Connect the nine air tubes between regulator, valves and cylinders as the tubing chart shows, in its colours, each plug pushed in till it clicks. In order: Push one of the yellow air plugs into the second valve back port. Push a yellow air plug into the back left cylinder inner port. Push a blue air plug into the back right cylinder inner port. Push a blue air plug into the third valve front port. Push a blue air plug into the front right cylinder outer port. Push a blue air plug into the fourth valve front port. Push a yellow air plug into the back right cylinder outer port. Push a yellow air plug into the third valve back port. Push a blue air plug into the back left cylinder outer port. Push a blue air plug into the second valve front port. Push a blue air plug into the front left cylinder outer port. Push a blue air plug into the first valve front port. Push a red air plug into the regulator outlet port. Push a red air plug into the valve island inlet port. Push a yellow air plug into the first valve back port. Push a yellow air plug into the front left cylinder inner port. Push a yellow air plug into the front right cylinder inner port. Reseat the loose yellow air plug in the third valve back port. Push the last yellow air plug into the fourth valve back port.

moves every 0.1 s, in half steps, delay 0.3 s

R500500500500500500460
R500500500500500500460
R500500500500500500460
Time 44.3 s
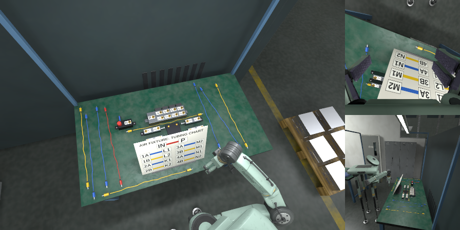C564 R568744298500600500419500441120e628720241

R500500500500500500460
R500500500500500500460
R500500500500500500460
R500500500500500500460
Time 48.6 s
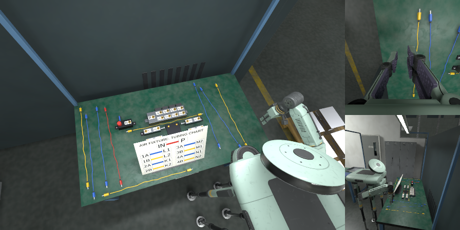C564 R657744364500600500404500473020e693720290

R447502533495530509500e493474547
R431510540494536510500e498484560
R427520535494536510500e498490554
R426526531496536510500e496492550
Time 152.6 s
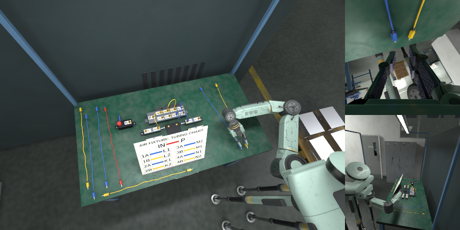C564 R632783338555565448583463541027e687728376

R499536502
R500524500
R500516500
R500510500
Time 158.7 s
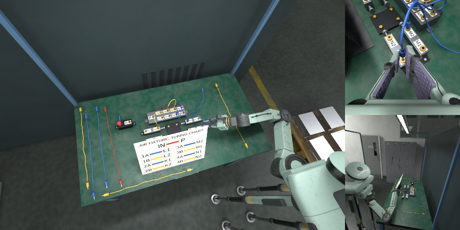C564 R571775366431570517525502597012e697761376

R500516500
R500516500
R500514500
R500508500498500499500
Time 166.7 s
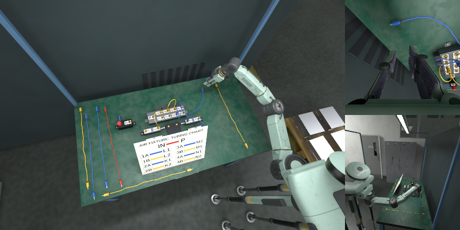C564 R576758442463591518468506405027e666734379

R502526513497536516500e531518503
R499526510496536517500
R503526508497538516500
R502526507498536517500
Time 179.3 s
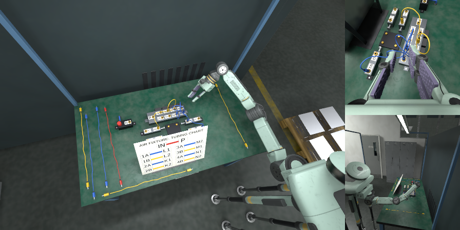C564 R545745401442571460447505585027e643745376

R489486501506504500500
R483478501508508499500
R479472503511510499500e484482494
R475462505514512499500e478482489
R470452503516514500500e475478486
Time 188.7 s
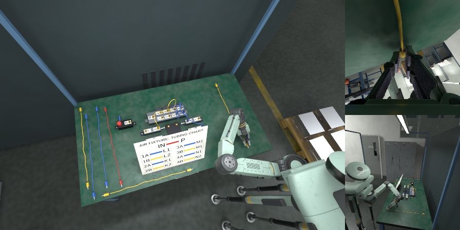C564 R644788341546566441589463527012e582734294

R469458529518482513500e510460467
R459472535524476518500
R456474536527476521500
R453474533526478522500
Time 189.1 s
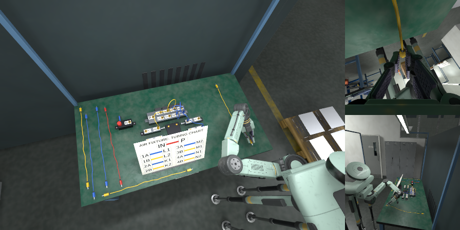C564 R642773343546571447589464529012e584725289

R451474532526478522500
R450474533526478522500e506494466
R448474532526478522500e502506470
R446474532524480524500e507494471
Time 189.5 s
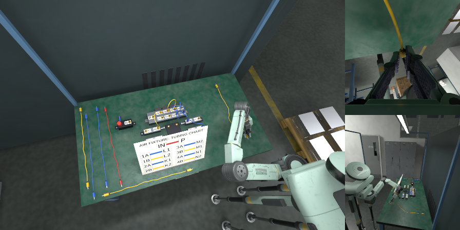C564 R632768350542585469588471538012e586720281

R443474532524480524500e512482471
R441474534525480527500e515476471
R440476535525480527500
R439476534525480527500e500508484
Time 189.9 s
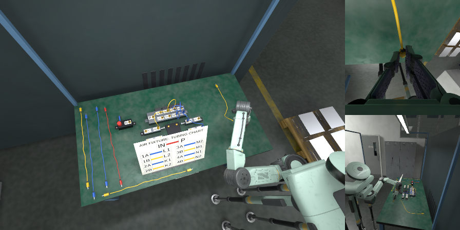C564 R621762357530595491585478547012e588719274

R434476536525480527500e496514489
R430478537523482528500
R427478538522482530500
R425480538523482531500
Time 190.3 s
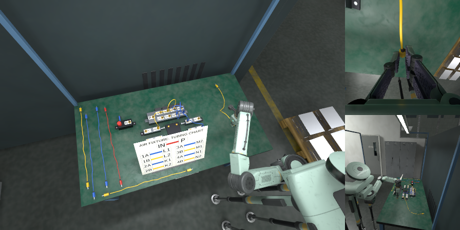C564 R608757364512599511581484556012e588719271

R421484540523484531500e494518498
R418490540523484531500e490526502
R415498540523484531500e494516500
R409510540522484532500e498508496
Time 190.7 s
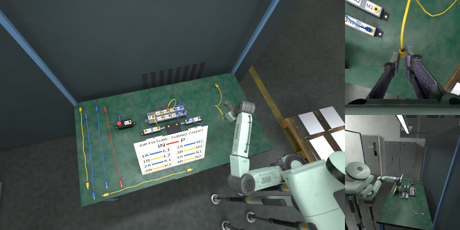C564 R595753371492597524577490563012e589717270

R410528536521484534500e497514495
R424560524521484534500e493532486
R447584509519488530500e493542478
R474584499516490524500
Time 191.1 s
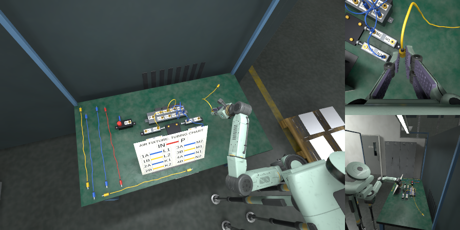C564 R575753381466586538570496572012e588722270

R495566493511494518500
R505538494505496510500
R504514495
hold
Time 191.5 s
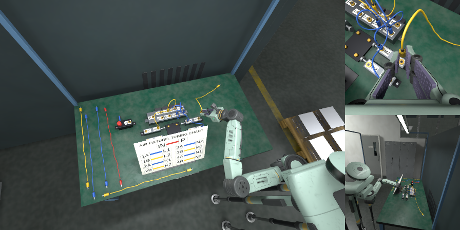C564 R565766383448573543564500577012e586728267

hold
hold
hold
R502524501
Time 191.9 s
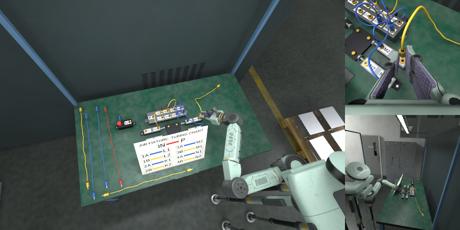C564 R566771382444570544563501578012e586730265

R502544501
R500544500
R501530498
R501520498
R500518500
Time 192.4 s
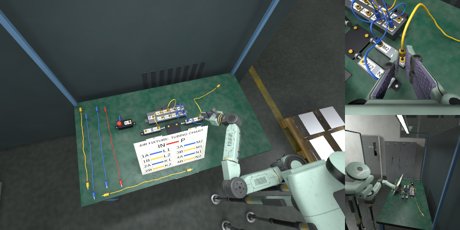C564 R566775382444570544562501578012e586733266

R500518500
R500516500
R500516500
hold
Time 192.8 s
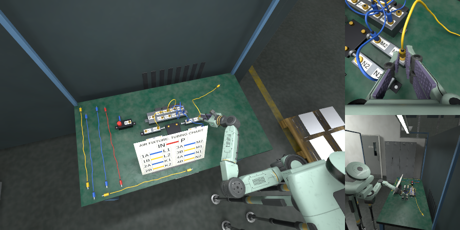C564 R566781382444570544563501578012e585736266

R500508500500500497500
hold
R500510500
R500514500
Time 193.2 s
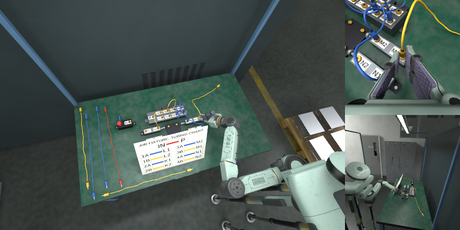C564 R566782382443569544563501578012e585737265

R502518501
R500524503
R500528503
R499524502
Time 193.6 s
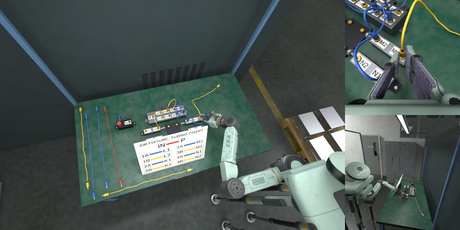C564 R566782382443569545563501578012e585737265

hold
hold
R502514501
R502506501
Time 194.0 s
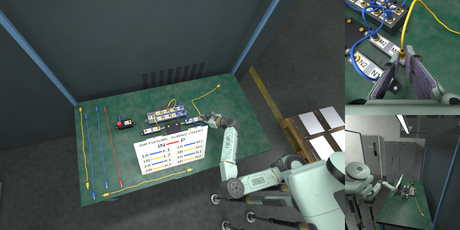C564 R566783382443568545562501578012e585738265

R502502501
R500498500
R500496500
hold
hold
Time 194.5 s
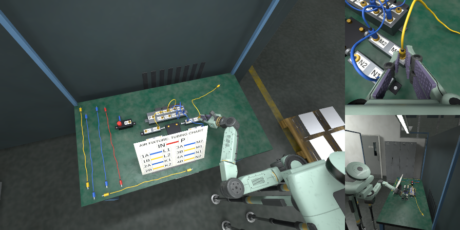C564 R566783382444570544562501578012e585738265

R502496501500500500512
hold
hold
hold
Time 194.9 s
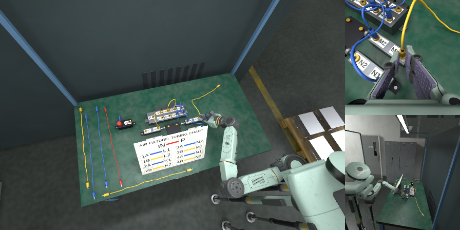C564 R566783382444570544562501578012e585737266

hold
hold
hold
hold
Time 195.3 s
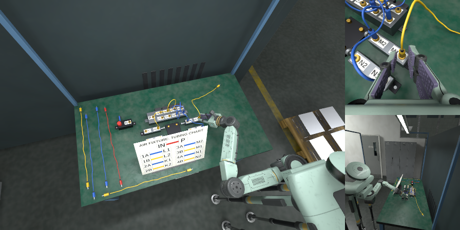C564 R566782382444570544562500578024e585737266

R508490494e504486495
R517478486500500500503
R527456478
R529438475
R520420483
R508412494
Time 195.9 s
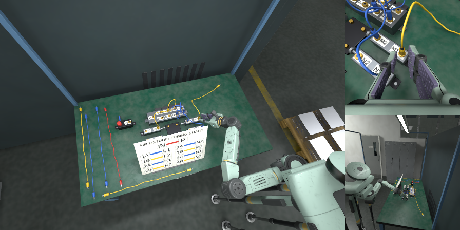C564 R569778379444570544563500578027e586733263

R500406500
R500404500e514454502
R500404500e515454505
R499404502e512462508
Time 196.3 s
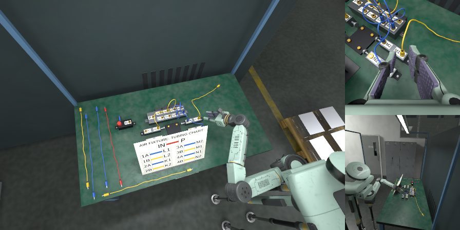C564 R572760377444570544563500578027e589725262

R499406502e497490519
R500414500e494494522
R500438500
R500466500
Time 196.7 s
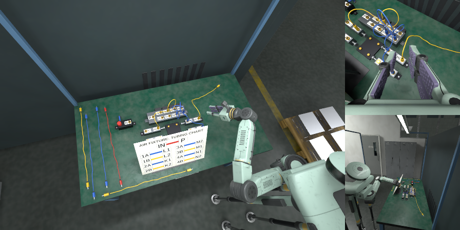C564 R572740377444570544563500578027e591718264

R497488500
R497496500
hold
hold
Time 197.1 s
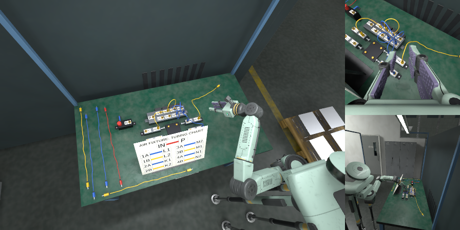C564 R572731377444570544563500578027e591717266

R502502501
R503506508503500497500
R508520528507500485500e494506516
R515538556512498468500e487512534
R526556586518494452500e480518557
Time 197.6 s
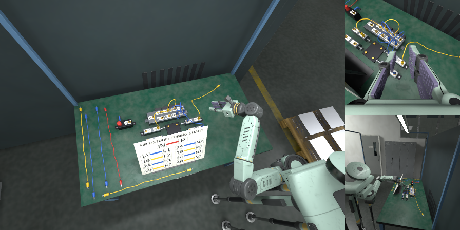C564 R572731377444570544563500578027e591717266

R540570612523490437500e475528574
R554580629523484425500e476534585
R567588643522478413500e480536599
R576592653518470407500e485542609
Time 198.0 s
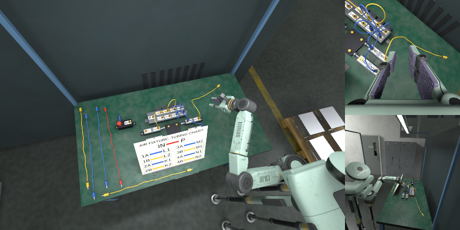C564 R577742394467579551554472579027e587720277

R577590649513464408500e492548613
R578590648508460409500e502546613
R572588640503456415500e510544607
R560578623499456425500e517538597
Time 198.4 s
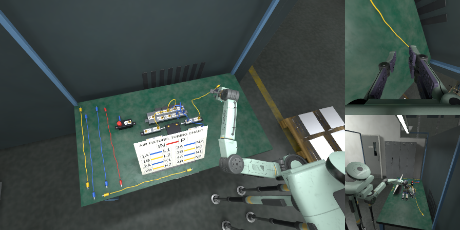C564 R592760424507581559509441580027e584728300

R550570607497460436500e520536584
R537558585497466452500e520526565
R527544561496474465500e516520548
R515526534497482479500e509516526
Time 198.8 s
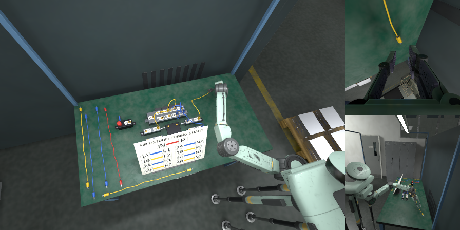C564 R604775448530572563459450576027e586735317

R505512515e503508508
hold
hold
R500524497503502500500
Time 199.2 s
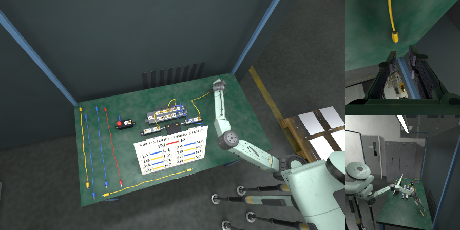C564 R609783459534566566437464569027e590740328

R500546497503504500500e495528496
R500552497
R500536500
R500524500
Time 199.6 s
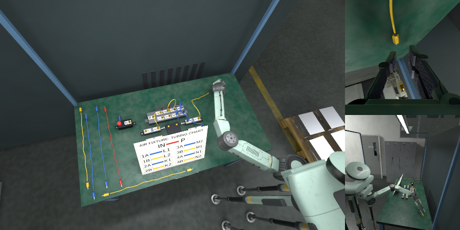C564 R609786459535566567438463569027e589741328

R500516500
R500510500
R500510500499500502473
hold
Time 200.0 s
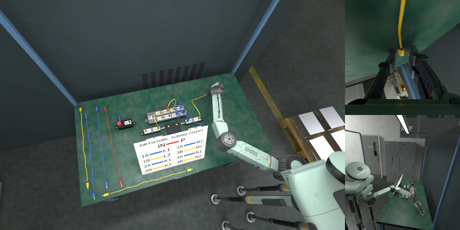C564 R609793459536565567438463569027e589746328

hold
hold
hold
hold
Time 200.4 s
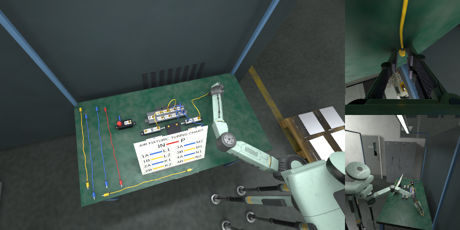C564 R609794459535566567438463569013e589746328

hold
hold
hold
hold
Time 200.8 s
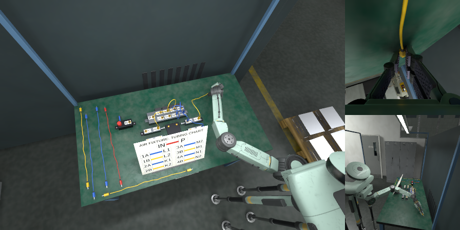C564 R609794459535566567438463569012e589746328

R499492502
R498480499500500500500
R500458500e501474498
R498442499499500502500e504458498
R497420495491498511500
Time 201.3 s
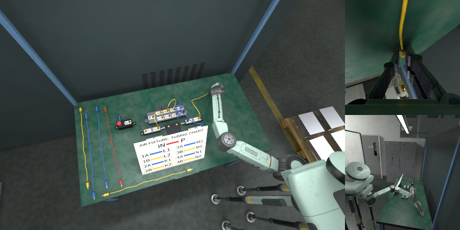C564 R609794459535566567438463569012e589746328

R491406486480496520500
R474400475474494527500e535390512
R456410465474494527500e532412509
R440422456474496527500e521448503
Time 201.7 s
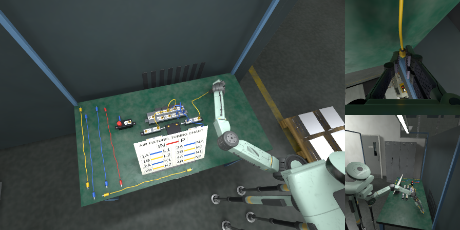C564 R608780458531570564439462570012e591732329

R433432449474496527500e512478505
R424444444474494530500e506492505
R420454443474494530500e508492509
R414462441472496529500e509492511
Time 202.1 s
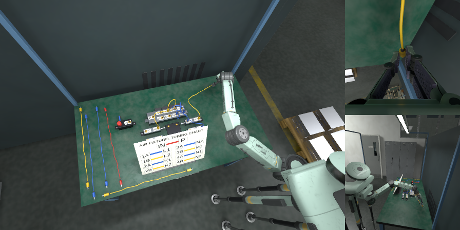C564 R598761450514585551444464575012e596719329

R414468441472496526500e509494514
R408476438471496528500e511494512
R408484438472498529500
R409490440472498529500
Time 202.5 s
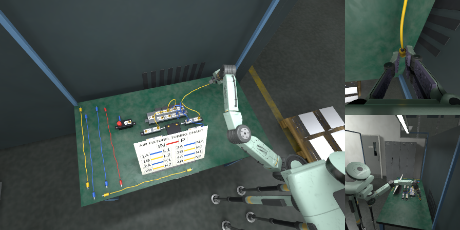C564 R582751438494594534449468579012e597717331

R406494437471498528500
R406500437469500526500
R405508439469500526500e507494504
R408518441471500528500e502498501
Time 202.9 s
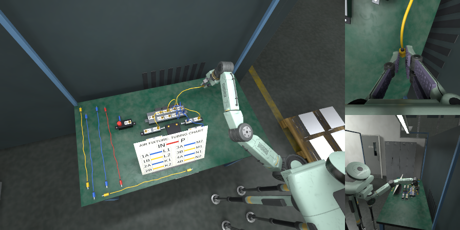C564 R563748426475596516453474584012e599715332

R408524441471502528500e496506499
R410536445471504528500e490516496
R414548449471504528500e485522495
R425568458471504525500e486532501
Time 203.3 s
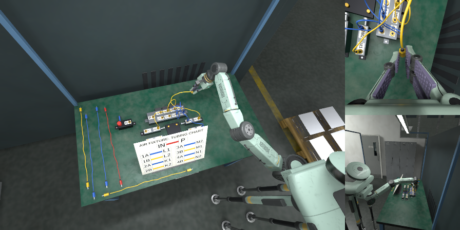C564 R544749413457590496457484589012e599715332

R440580472472506523500
R461578487477506520500
R481564497484504515500
R496534502493502508500
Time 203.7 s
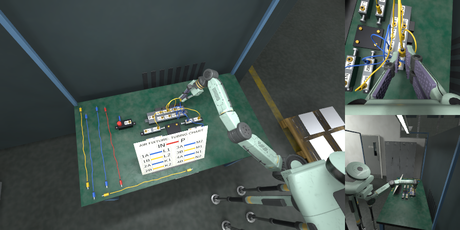C564 R527760403442579480461495592012e597721333

hold
hold
R500502500
hold
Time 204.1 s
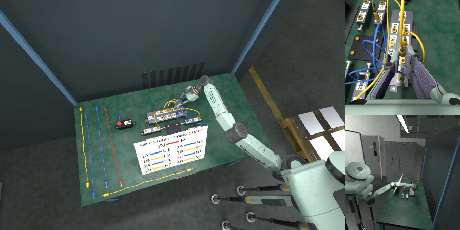C564 R523771402434571474463501593012e596725334

hold
hold
R500502500
hold
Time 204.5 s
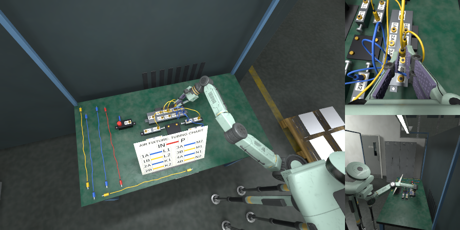C564 R523771402435571474464500593012e596725334

hold
hold
R502520501
R502538501499502502500
R500542500
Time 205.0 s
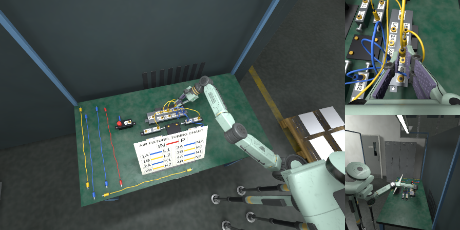C564 R523771402435571474464500593012e596725334

R500528500
R500518500
R500516500
R500518500e500502503
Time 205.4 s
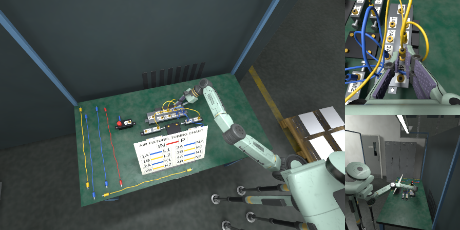C564 R524778403434570474464501593012e595729334

R500518500
R499516502
R499510502500500497500
hold
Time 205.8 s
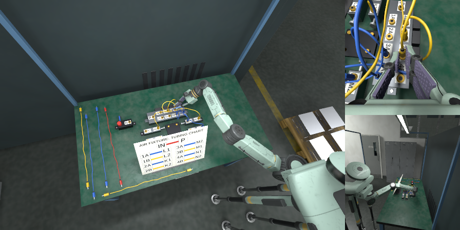C564 R524780403433570474464501593012e595729334

R500510500
hold
hold
R500514500
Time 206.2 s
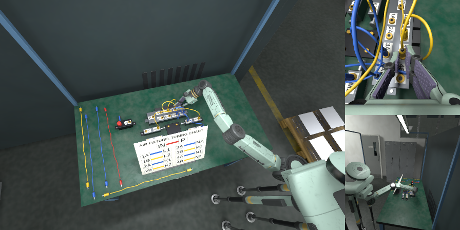C564 R524781403434570474464501593012e595729334

R500520500
R500526500
R499532502
hold
hold
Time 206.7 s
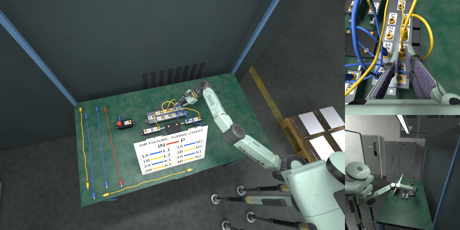C564 R524781403433570474464500593012e595730334

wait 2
R500516500
R500508500
R500504500
R500500500
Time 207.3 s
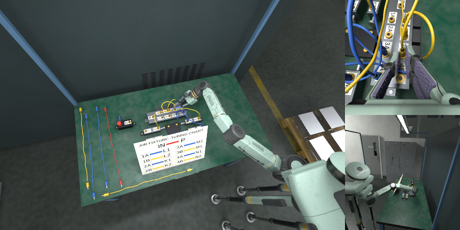C564 R524782403433569474464501593012e595730334

R500498500
hold
hold
hold
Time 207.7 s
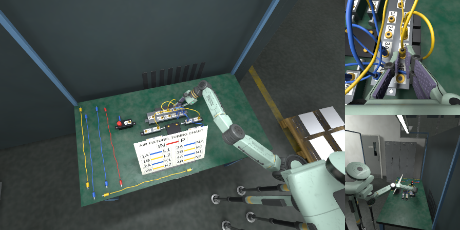C564 R523782403434570474464501593012e594730334

R502498501500500500512
hold
hold
hold
hold
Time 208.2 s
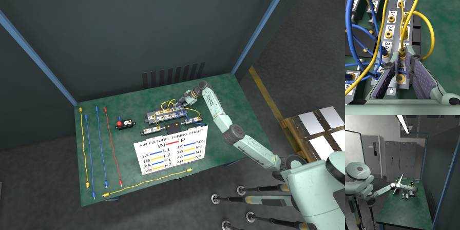C564 R523782403434571474464501593012e594730334

hold
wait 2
R509490502
R518476507500500500503
R531454513
